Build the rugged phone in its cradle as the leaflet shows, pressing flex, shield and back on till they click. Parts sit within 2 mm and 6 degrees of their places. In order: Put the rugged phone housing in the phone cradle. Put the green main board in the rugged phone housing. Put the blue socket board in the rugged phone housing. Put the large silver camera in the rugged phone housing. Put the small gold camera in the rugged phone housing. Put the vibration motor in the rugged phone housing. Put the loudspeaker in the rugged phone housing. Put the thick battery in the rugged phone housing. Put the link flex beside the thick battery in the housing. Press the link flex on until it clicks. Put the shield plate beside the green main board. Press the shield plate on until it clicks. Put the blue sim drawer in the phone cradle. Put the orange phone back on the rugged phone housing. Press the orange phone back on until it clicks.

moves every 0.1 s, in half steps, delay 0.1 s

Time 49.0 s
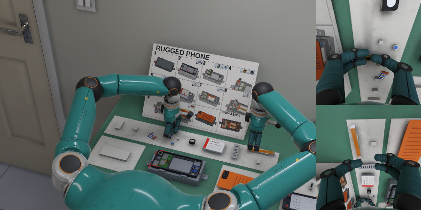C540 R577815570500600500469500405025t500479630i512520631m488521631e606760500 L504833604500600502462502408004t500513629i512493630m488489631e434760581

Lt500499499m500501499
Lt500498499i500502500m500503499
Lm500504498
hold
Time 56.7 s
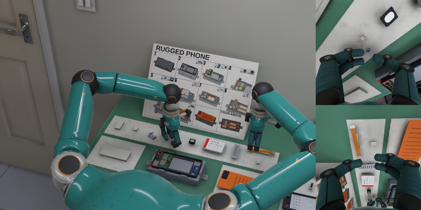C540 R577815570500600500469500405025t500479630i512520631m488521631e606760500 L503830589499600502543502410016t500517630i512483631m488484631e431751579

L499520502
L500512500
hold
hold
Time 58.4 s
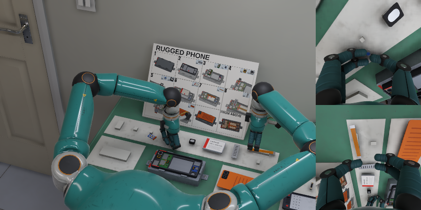C540 R577815570500600500469500405025t500479630i512520631m488521631e606760500 L503833589499600502543502410003t500511630i512489632m488494630e432753579

L501468498
L503460492
L510460471502504501500
L520466444500510500500
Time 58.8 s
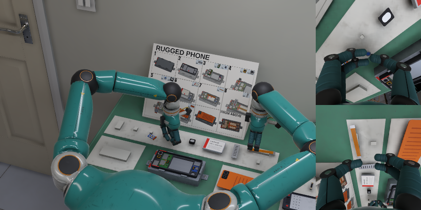C540 R577815570500600500469500405025t500479630i512520631m488521631e606760500 L503826587500600502543502410003t500511630i512489632m488494630e431750578

R500500500 L533474417500514500500
L539482397500518500500e543474485
L541486390500520500500e553474482
L540488395500518500500e556478480
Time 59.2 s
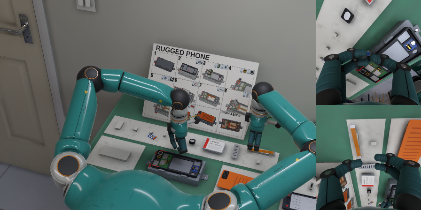C540 R577815570500600500469500405025t500479630i512520631m488521631e606760500 L510821569500600502532502405003t500511630i512489632m488495630e437745576

L536490406497518501500
L530492422497516501500
L521498442498510499500
L516502458500506500500
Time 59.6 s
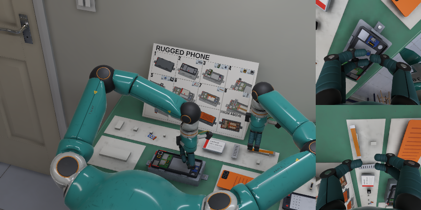C540 R577815570500600500469500405025t500479630i512520631m488521631e606760500 L518819550500600502520502402003t500511630i512489632m488495630e448742572

L510510473500504500500
L508516484
L502514494
hold
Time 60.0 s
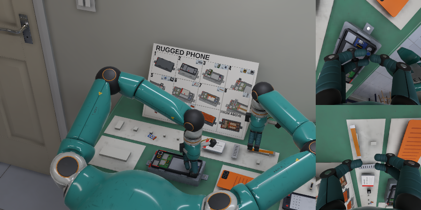C540 R577815570500600500469500405025t500479630i512520631m488521631e606760500 L520821544500600502518502402003t500511630i512489632m488495630e453742570

L500500500
hold
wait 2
Lt500498499i500505497
hold
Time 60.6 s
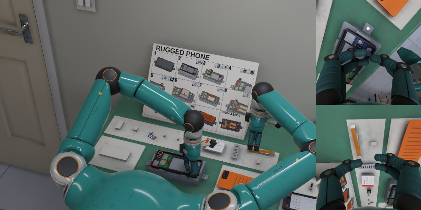C540 R577815570500600500469500405025t500479630i512520631m488521631e606760500 L520821544500600502518502402003t500511630i512489631m488495630e453743570

hold
L500504500506500494500
L499510497509500489500
L499512497507500490500
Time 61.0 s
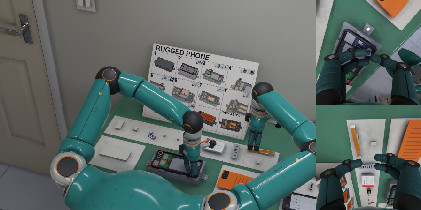C540 R577815570500600500469500405025t500479630i512520631m488521631e606760500 L520822544502600503518503402003t500512630i512489631m488495630e453742570

L499510497
L500506500
hold
hold
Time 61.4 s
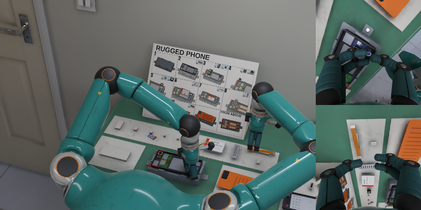C540 R577815570500600500469500405025t500479630i512520631m488521631e606760500 L520824544506600506518505402003t500512630i512489631m488495630e452742571

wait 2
Lt500499500i500503499
Lt500500499i500501500
Lt500502500i500498500m500498500
Lt500503500i500497500m500497500
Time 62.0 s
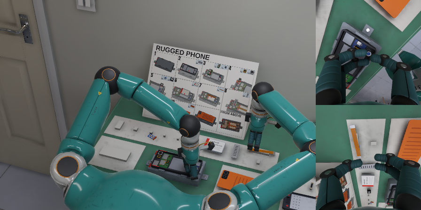C540 R577815570500600500469500405025t500479630i512520631m488521631e606760500 L520824544506600506518505402003t500512630i512489631m488495630e452742571

Lt500505500i500495500m500494500
Lm500492501
hold
hold
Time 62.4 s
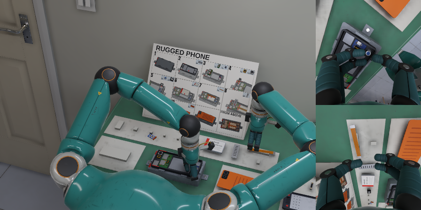C540 R577815570500600500469500405025t500479630i512520631m488521631e606760500 L520824544506600506518505402011t500516630i512485631m488490630e452742571

Li500500499m500498500
hold
L500494500m500499500
L500484500t500499500
L500480500
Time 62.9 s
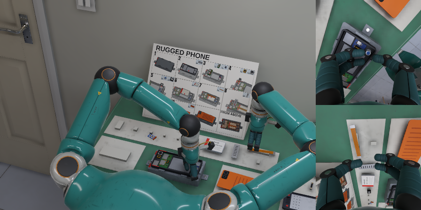C540 R577815570500600500469500405025t500479630i512520631m488521631e606760500 L520823544506600506518505402015t500517630i512485630m488485630e452742571

Le499488494
hold
hold
hold
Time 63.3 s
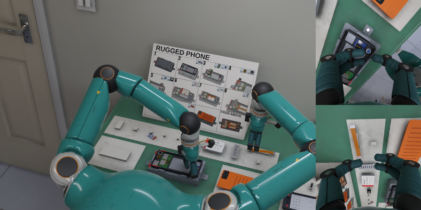C540 R577815570500600500469500405025t500479630i512520631m488521631e606760500 L520821544506600506518505402014t500516630i512485630m488485631e452740570

hold
L497500498496510507500
L493502496491522511500
L493502496488528514500
L492502495487530516500
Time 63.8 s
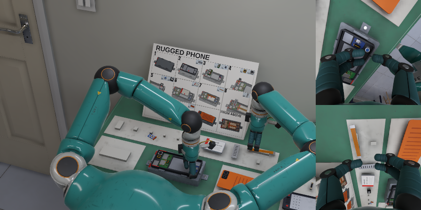C540 R577815570500600500469500405025t500479630i512520631m488521631e606760500 L519821543501600501508501400014t500516630i512485630m488485631e452742570

L493502496490524515500
L493504496493516510500
L495506497
L495510497
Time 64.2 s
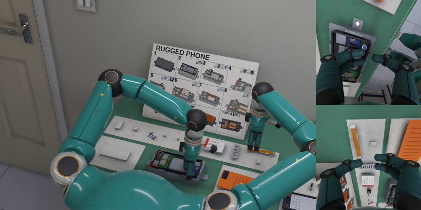C540 R577815570500600500469500405025t500479630i512520631m488521631e606760500 L517822542492600496492495400014t500516630i512485630m488485631e455745571

L497510498
L500508500
L500506500
L500504500
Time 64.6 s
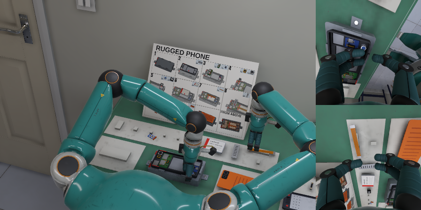C540 R577815570500600500469500405025t500479630i512520631m488521631e606760500 L517824542492600496492495400014t500516630i512485630m488485631e455746571

hold
L503500499
hold
L503500499
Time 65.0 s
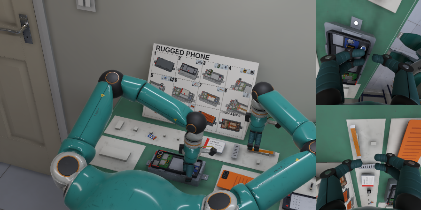C540 R577815570500600500469500405025t500479630i512520631m488521631e606760500 L517824542492600496492495400014t500516630i512485630m488485631e455747571

L503500499
L503500499
hold
hold
L500494500
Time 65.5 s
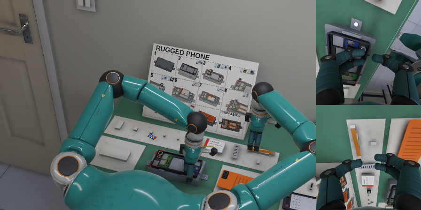C540 R577815570500600500469500405025t500479630i512520631m488521631e606760500 L518824541492600496492495400014t500516630i512485630m488485631e455747571

L500488500
L500484500
L500484500
L500490500
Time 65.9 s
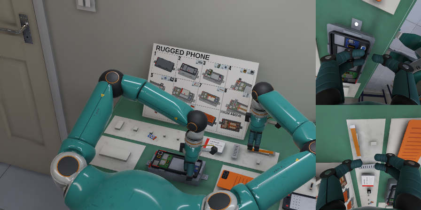C540 R577815570500600500469500405025t500479630i512520631m488521631e606760500 L518822541492600496492495400014t500516630i512485630m488485631e455746571

hold
hold
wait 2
L497504501507500500500
L497508501512500500500
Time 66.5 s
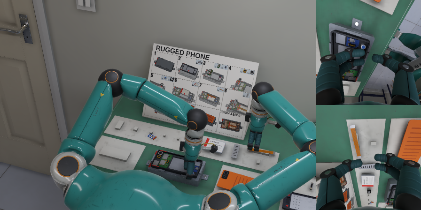C540 R577815570500600500469500405025t500479630i512520631m488521631e606760500 L518821541492600496492495400014t500516630i512485630m488485631e455745571

L496512499510500499500
L496514499e506494494
L497512501502500501500e505496496
L500508500
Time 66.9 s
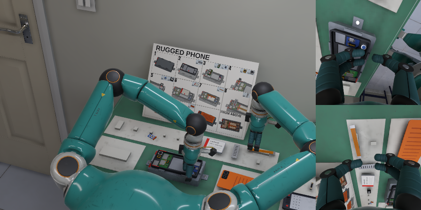C540 R577815570500600500469500405025t500479630i512520631m488521631e606760500 L517823542492600502492501400014t500516630i512485630m488485631e456744570

L501506498
L500504500
L502502501
hold
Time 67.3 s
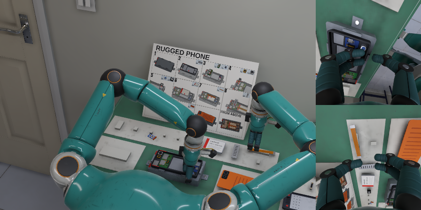C540 R577815570500600500469500405025t500479630i512520631m488521631e606760500 L517824542491600502492502400014t500516630i512485630m488485631e457744570

L503502499i500500501
hold
L503500499
hold
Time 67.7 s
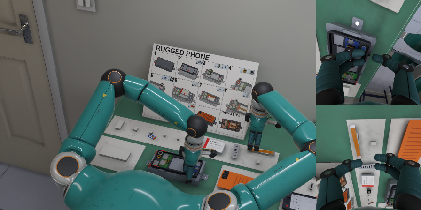C540 R577815570500600500469500405025t500479630i512520631m488521631e606760500 L517824542491600502492502400014t500516630i512485631m488485631e457744570

hold
hold
L500494500
L500486500
L500482500
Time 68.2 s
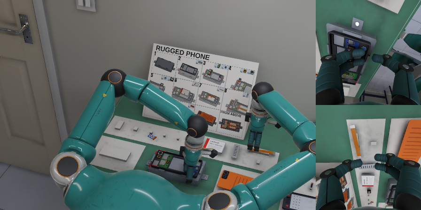C540 R577815570500600500469500405025t500479630i512520631m488521631e606760500 L518824541491600502492502400014t500516630i512485631m488485631e457744569

L500484500
hold
L500498500
hold
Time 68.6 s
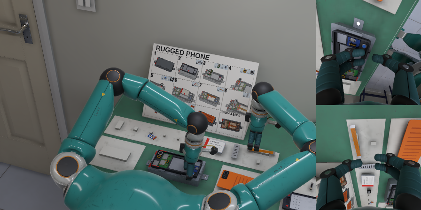C540 R577815570500600500469500405025t500479630i512520631m488521631e606760500 L518821542492600502492502400014t500516630i512485631m488485631e456743569

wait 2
R478502507 L488498514501486498500t500504500i500496500m500496500
R453506517 L477496528501468498500
R427508526 L464496543499452497500t500504500m500496500
R411510533 L455496554499440497500
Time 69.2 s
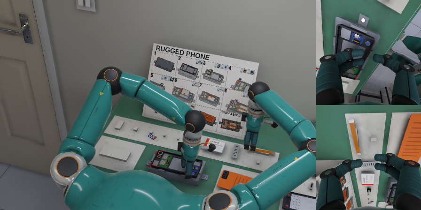C540 R573816571500600500469500405025t500479630i512520631m488521631e604761503 L515820544492600502503502400019t500519630i512483631m488483631e453742570

R399512537e452502566 L448494564501430498500e425484513
R391512538e442502570 L445492569501422498500
R388512539e434504571 L442492570501420498500
R388514539e429504568 L441494571501420498500
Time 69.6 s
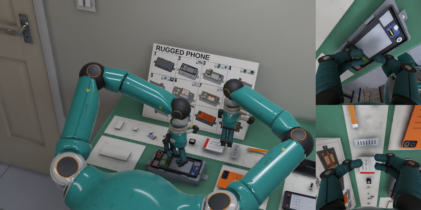C540 R552818579500600500469500405025t500479630i512520631m488521631e594762517 L505819557494600498552502414023t500520630i512481631m488481631e438740573

R399514537 L441494571503420499500
R410512532 L441492571504418498500
R430512526 L441492571504420498500
R447516518 L441494571503420499500e439494491
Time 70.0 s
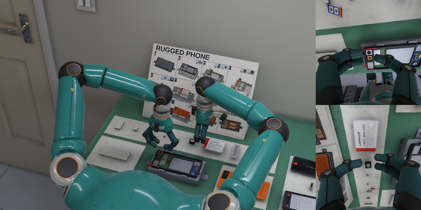C540 R529821586500600499469499405025t500479630i512520631m488521631e579763530 L492818573498600497591501459023t500520630i512481631m488480631e421739573

R468522512 L442494570503420502500e450492489
R484526506 L444492571503420502500e454496489
R493520503 L442494570504420501500e459500490
L444492571504422501500e463500490
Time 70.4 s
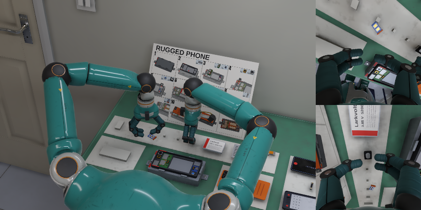C540 R521825589500600500469499405025t500479630i512520631m488521631e572766534 L479816588499600498598501518023t500520630i512481631m488480631e409738572

L449494562503430502500e474500492
L456496552502440504500e483498493
L465496542502452501500
L476496530502466501500
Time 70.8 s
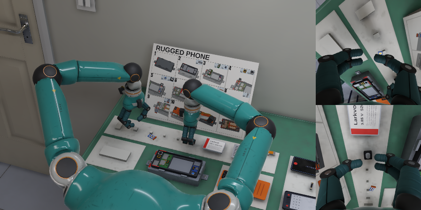C540 R521826589499600500469500405025t500479630i512520631m488521631e572766534 L468815602499600500576501565023t500520630i512481631m488480631e403738570

L487498516502482501500
hold
hold
hold
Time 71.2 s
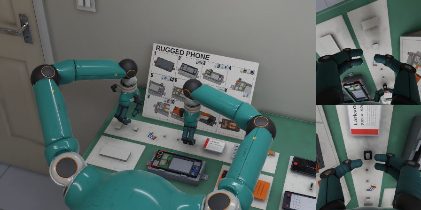C540 R521826589499600500469500405025t500479630i512520631m488521631e572766534 L464815606499600501564500577023t500520630i512481631m488480631e402739569

hold
hold
hold
R500498500
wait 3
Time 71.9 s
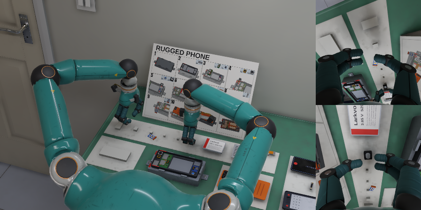C540 R521826589499600500469500405025t500479630i512520631m488521631e572766534 L464815606499600501564500577023t500520630i512481631m488480631e402739569

R500510500
R500518500499500497500
R498522499
R498518499
R500512500
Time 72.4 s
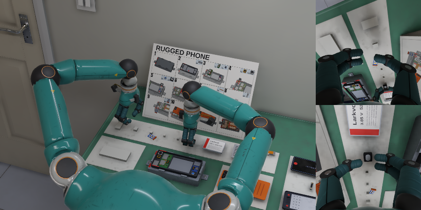C540 R521829589501600500469500405025t500479630i512520631m488521631e572767534 L464815606499600501564500577023t500520630i512481631m488480631e402739569

hold
hold
hold
Rt500507500i500495500m500494500
hold
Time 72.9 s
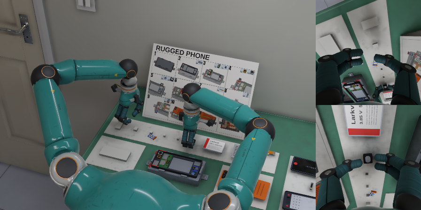C540 R521830589501600500469500405025t500479630i512520631m488521631e572768534 L464815606499600501564500577023t500520630i512481631m488480631e402739569

Ri500495500
Rt500503500i500495500m500494500
Rt500497500i500499500m500494500
hold
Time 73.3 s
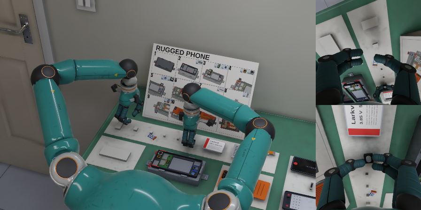C540 R521830589501600500469500405013t500485630i512516631m488514631e572768534 L464815606499600501564500577023t500520630i512481631m488480631e402739569

Rt500498499i500500499m500494499
Rm500494500
Ri500501500m500494500
Rt500502499i500499499m500500499
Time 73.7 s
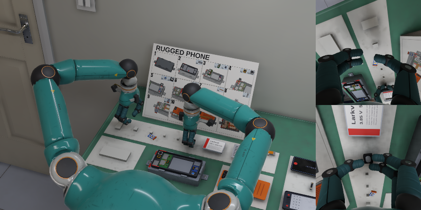C540 R521830589501600500469500405012t500482630i512515630m488508631e572768534 L464815606499600501564500577023t500520630i512481631m488480631e402739569

Rt500504498i500497499m500500498
Rt500506500i500495500m500499499
Rt500501501i500500501m500500501
Rt500502499i500498499m500499500
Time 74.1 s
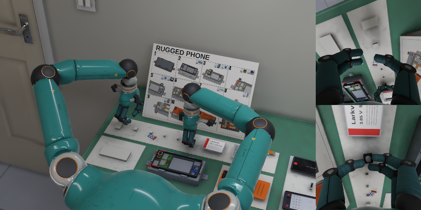C540 R521830589501600500469500405009t500485629i512515631m488506630e572768534 L464815606499600501564500577023t500520630i512481631m488480631e402739569

hold
Rt500503498i500496498m500497499
R500496500
R500486500
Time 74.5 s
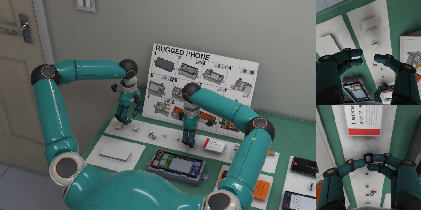C540 R521830589501600500469500405008t500485629i512516631m488504630e572768534 L464815606499600501564500577023t500520630i512481631m488480631e402739569

R501480496t500503499
R502482487
R503482471
R503482452500502500500
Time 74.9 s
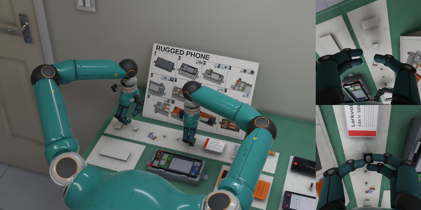C540 R521827587501600500469500405007t500485629i512516631m488503629e573767534 L464815606499600501564500577023t500520630i512481631m488480631e402739569

R506480432e543478471
R507478416499502502500e546474466
R508478412499504502500
R505482420
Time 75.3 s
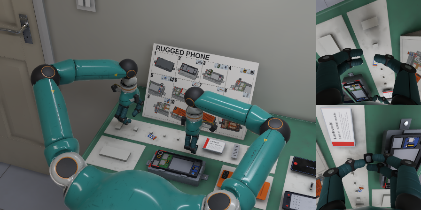C540 R522822572500600500468500405007t500485629i512516631m488503629e581762528 L464814606499600501564500577023t500520630i512481631m488480631e402739569

R503488433498502499500
R505492448498502499500
R503500463
R501512477
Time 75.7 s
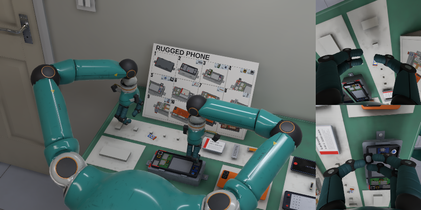C540 R524820559500600501466501406007t500485629i512516631m488503629e588760522 L464815606499600501564500577023t500520630i512481631m488480631e402739569

R500514488
R501508496
hold
hold
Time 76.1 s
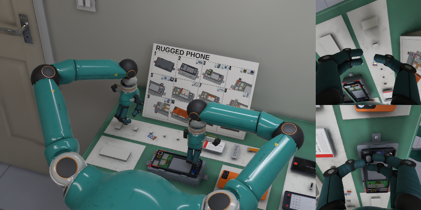C540 R524822556500600500466500406007t500485629i512516631m488503629e590761521 L464815606499600501564500577023t500520630i512481631m488480631e402739569

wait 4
R501504503500508500500
R502510504499514502500
R501512503499512502500
R501512503
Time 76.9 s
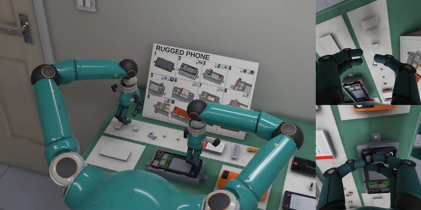C540 R524823557500600500461500408007t500485629i512516631m488503629e590761521 L464815606499600501564500577023t500520630i512481631m488480631e402738569

hold
hold
hold
hold
hold
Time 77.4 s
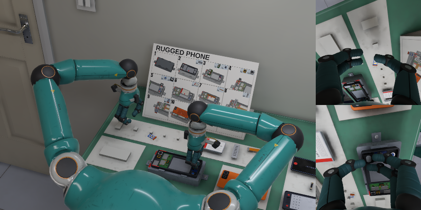C540 R524824557499600499459499409007t500485629i512516631m488503629e590762521 L464815606499600501564500577023t500520630i512481631m488480631e402738569

Rt500501500i500498499
Rt500501500i500499500
Rt500498500i500502500m500502500
Rt500497500i500503500m500503500
Rt500495500i500505500m500505500
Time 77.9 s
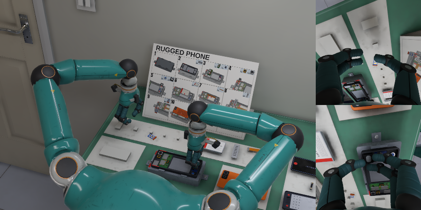C540 R524824557499600500459499409007t500485630i512516631m488503629e590762521 L464815606499600501564500577023t500520630i512481631m488480631e402738569

Rt500495500i500505500m500514501
Ri500502500m500514501
hold
hold
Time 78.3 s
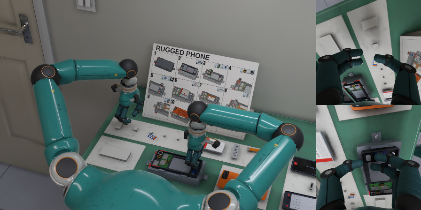C540 R524824557499600500459499409020t500480630i512521631m488514630e590762521 L464815606499600501564500577023t500520630i512481631m488480631e402738569

Ri500499499
R500494500
R500484500t500501500
R500480500
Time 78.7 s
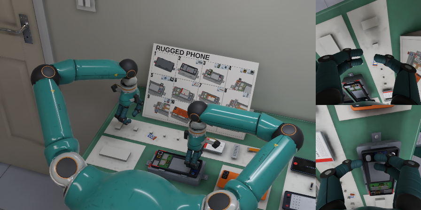C540 R524824557499600499459499409024t500479630i512520631m488519630e590762521 L464815606499600501564500577023t500520630i512481631m488480631e402738569

hold
hold
hold
hold
hold
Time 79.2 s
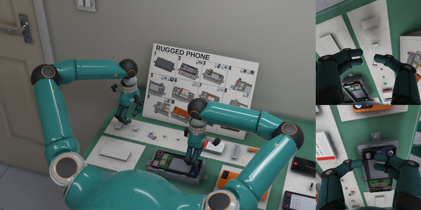C540 R524821557500600500459499409023t500480630i512520630m488519630e590761521 L464815606499600501564500577023t500520630i512481631m488480631e402738569

R510492514t500491500i500508500m500509500
R522486531t500485503i500515504m500516504e499490497
R542488556500498500500t500485504e502494497
R555496577e499502502
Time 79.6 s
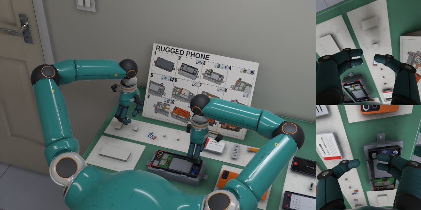C540 R527819562500600499459499409041t500470631i512528632m488529632e590760520 L464815606499600501564500577023t500520630i512481631m488480631e402739569

R559502582501496498500
R553506573
R544510557
R532514543503498499500
